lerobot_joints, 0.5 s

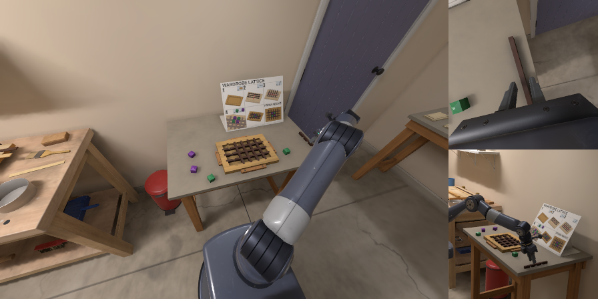R joints 60 68 34 20 69 -64, 472 -560 45, 37 0 -93, -2 -100 -1, 28. Torso joints 468. Base. Camera 17 128 654, 65 -20 -73, -29 -96 0
{"j1.pos": 59.6, "j2.pos": 67.8, "j3.pos": 33.6, "j4.pos": 20.3, "j5.pos": 68.5, "j6.pos": -64.4, "grip.pos": 26, "t1.pos": 468.4, "forward.pos": 0.0, "left.pos": 0.0, "turn_left.pos": 0.0}

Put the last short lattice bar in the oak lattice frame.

{"j1.pos": 59.0, "j2.pos": 70.9, "j3.pos": 32.8, "j4.pos": 20.5, "j5.pos": 65.9, "j6.pos": -65.2, "grip.pos": 26, "t1.pos": 468.4, "forward.pos": 0.0, "left.pos": 0.1, "turn_left.pos": 0.0}
